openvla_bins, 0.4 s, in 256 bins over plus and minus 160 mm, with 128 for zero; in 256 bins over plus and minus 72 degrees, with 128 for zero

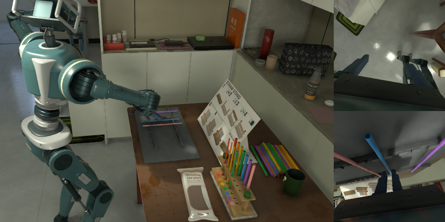R -46 38 1791, 71 51 48, -19 -52 83, 14. L -547 -396 1891, -4 85 52, 66 42 -62, 110. Base. Camera 1766, 4 -85 -52

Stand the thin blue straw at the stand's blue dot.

128 135 132 128 128 128 32 128 128 128 128 128 128 255 128 128 128
